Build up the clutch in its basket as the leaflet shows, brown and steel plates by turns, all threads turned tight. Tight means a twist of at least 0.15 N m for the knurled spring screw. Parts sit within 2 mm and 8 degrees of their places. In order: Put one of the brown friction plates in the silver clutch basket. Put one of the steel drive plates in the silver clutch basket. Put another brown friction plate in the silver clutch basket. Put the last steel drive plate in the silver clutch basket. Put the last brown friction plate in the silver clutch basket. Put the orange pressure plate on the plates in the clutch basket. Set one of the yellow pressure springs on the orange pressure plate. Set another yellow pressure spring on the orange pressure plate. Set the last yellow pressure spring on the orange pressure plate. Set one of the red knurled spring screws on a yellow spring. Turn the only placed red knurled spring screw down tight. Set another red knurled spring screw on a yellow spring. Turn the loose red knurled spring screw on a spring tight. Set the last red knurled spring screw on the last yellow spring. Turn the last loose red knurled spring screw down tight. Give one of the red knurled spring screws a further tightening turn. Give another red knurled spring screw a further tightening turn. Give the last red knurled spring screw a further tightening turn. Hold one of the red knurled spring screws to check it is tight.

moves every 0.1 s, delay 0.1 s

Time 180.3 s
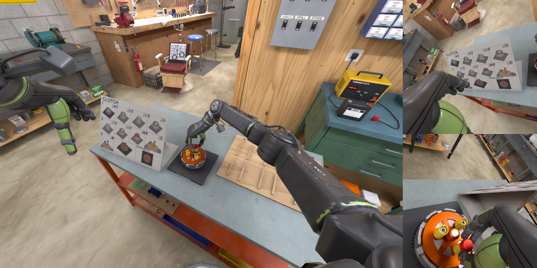C542 R496633378500600500401500486018t515531625i525562626m506565626r490540566l479539560e556577321 L433555315500600500522500403096t515512623i521394624m504394625r487393622l472396602e378539254

R502498499501538501500t501511496i498495498m500492497r500500497l500500497
R501498498501539501500t501516495i498491497m500490497l501500497
R501498498500537501500t502516495i498490497m499489496r500500497
R500497498500536501500r500500497l501501497
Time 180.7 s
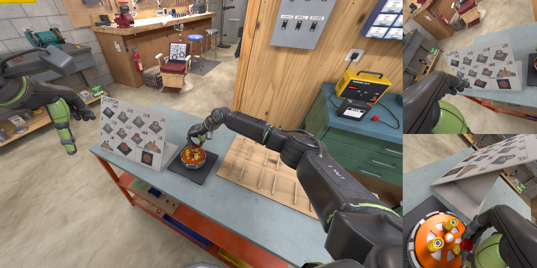C542 R497633377501600500408501540014t515533623i524562625m506563625r491540563l479539557e572578318 L433555315500600500522500403096t515512623i521394624m504394625r487393622l472396602e378539254

R500497498500537501500
R500498497500538501500r499500497
R500498497500539501500m500490495r499500497l500500498
R499498497499543500500
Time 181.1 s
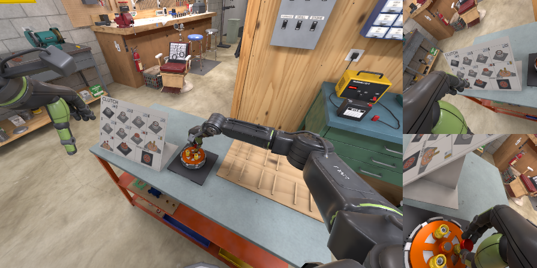C542 R497634377500600500443500582014t515534624i524562626m505563626r490540560l479540554e576578317 L433555315500600500522500403096t515512623i521394624m504394625r487393622l472396602e378539254

R499498497499548500500m500489495r500501497l500500498
R499498497499552500500
R499498498499555499500e450505504
R499498498499556499500t502514495i498490496r500501499l500501499
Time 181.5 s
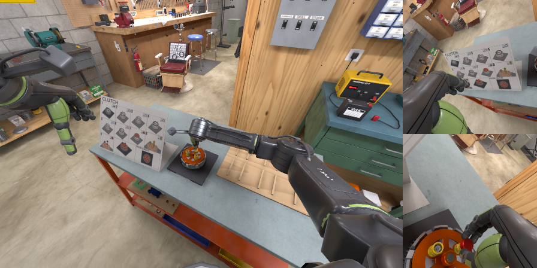C542 R496634377499600500511500599014t515534623i524562626m506563625r490541557l479540552e566582317 L433555315500600500522500403096t515512623i521394624m504394625r487393622l472396602e378539254

R500498498499554499500
R500498498499545499500
R500498497499534498500r499502499l500501499
R501498497499520499500
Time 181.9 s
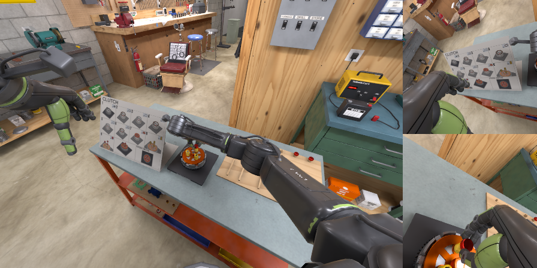C542 R496633378499600501573500568014t515534624i523562625m506563625r490542556l478541551e544583317 L433555315500600500522500403096t515512623i521394624m504394625r487393622l472396602e378539254

hold
hold
R501498496499494499500t501511496i499492497m500492496
R501498496500486499500t500504499i500497499m500497499e514499504
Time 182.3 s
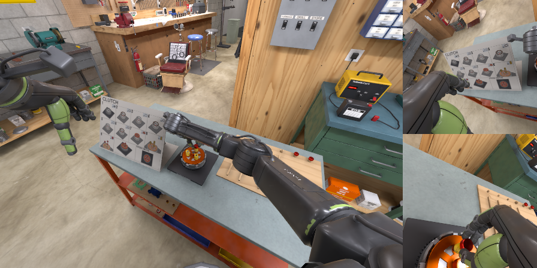C542 R496633378500600501580500560014t516534624i523562625m506563625r490543556l478542551e538582316 L433555315500600500522500403096t515512623i521394624m504394625r487393622l472396602e378539254

R500498496500471500500t499499500i500501500m500501500
R500497497500457500500t499497500i500503500m500503500
R501498497500450500500t499497500
R501498497500448500500m500501500
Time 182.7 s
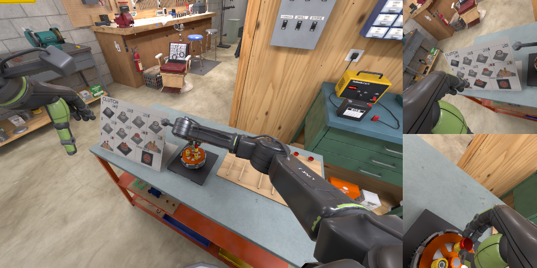C542 R496633377500600501543499590019t516532624i524566626m505566625r489543556l478542551e551583318 L433555315500600500522500403096t515512623i521394624m504394625r487393622l472396602e378539254

R501499498500449500500e545493498
R501499499500450500500i499499500
R501498499501453500500
R501498500501456501500m500499499e521488499
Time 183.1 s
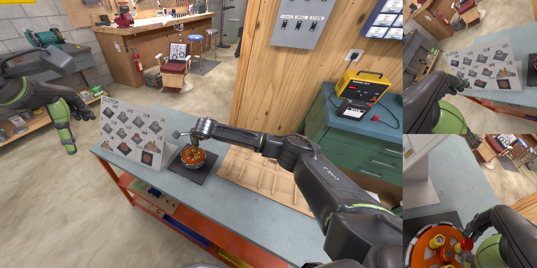C542 R496634377501600500469501595021t516530624i523566625m505567626r489543556l478542551e570581318 L433555315500600500522500403096t515512623i521394624m504394625r487393622l472396602e378539254

R501498500500459501500
R502498501501462500500
R502499501501465500500
R502499501500465500500
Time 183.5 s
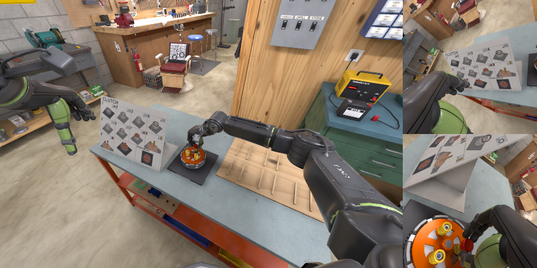C542 R496634377500600500421500562021t516530624i523566625m505566625r489543556l478542551e576577318 L433555315500600500522500403096t515512623i521394624m504394625r487393622l472396602e378539255

R501499500500464500500t500499500r500498504l500499503
R501500499500464499500t500498501i501500500r500499504
R501500499500466499500
R500500499500468500500t500499500m501500500r500500502l501500502
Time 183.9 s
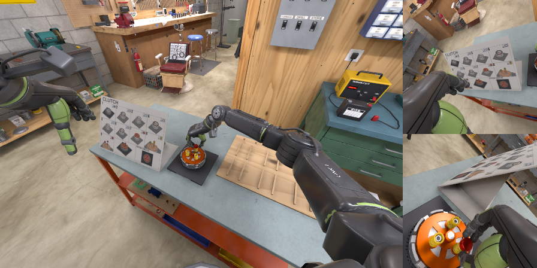C542 R497633378500600500401500514022t516529624i523566625m505566625r490542559l478541553e569578319 L433555315500600500522500403096t515512623i521394624m504394625r487393622l472396602e378539254

R500499499500470500500r500500502
R500499498500476500500
R501499497500488500500t500499500r500500502l500500502
Rr500500502
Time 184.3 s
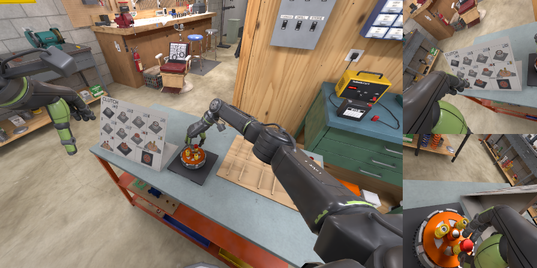C542 R496633378499600499403499476022t516529624i524566625m506566625r490542561l478541555e552575321 L433555315500600500522500403096t515512623i521394624m504394625r487393622l472396602e378539254

R503499499501500499500r500500502
Rr500500502l500500502
hold
Rt500503501i500495500m500496501r500498503l501498503
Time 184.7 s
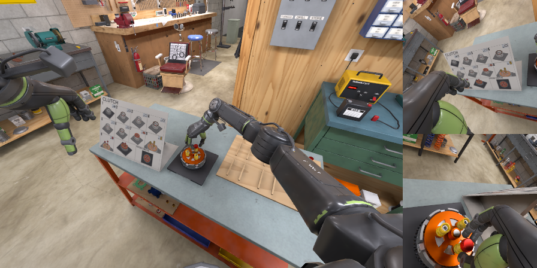C542 R496633378500600500403500475023t515528624i524566625m506566625r490542563l478541557e551575321 L433555315500600500522500403096t515512623i521394624m504394625r487393622l472396602e378539254

R501499498500501500500
R501499498500504501500t500504500i500494500m500495500
R502499498500508501500t499506500i500494500m500500499
R502498499500516500500t500505499i499498499m500497499
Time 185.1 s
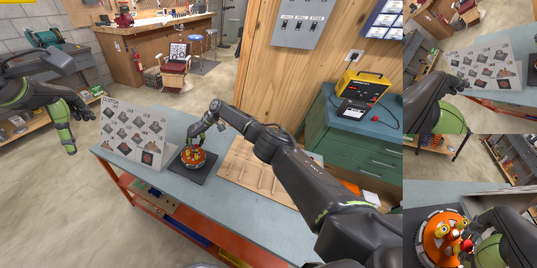C542 R496633378500600500402500479017t515530625i524561626m506563626r490540566l479539560e553576321 L433555315500600500522500403096t515512623i521394624m504394625r487393622l472396602e378539254

R502498499501528500500t501512497i499495498m500493498r500501498l500501498e539505496
R502498499501537500500t502515495i498493497m499490497r500500497l501500497
R501497499500539501500t502516494i498491497m499490496l501501497
R500497499500537502500t502517494i498490497m499488495r500500497l501501497
